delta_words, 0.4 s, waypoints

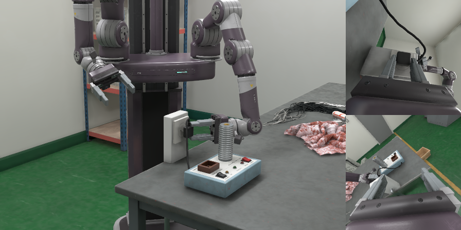R -179 368 1542, 60 50 -63, -79 29 -54, 94. L 74 501 1564, -95 -1 -30, 1 -100 0, 39. Camera 615, 0 27 96, 100 -1 0

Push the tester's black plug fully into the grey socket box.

R left 1 tipaway 0 L left 6 up 1 away 5 tipaway 0 close 10
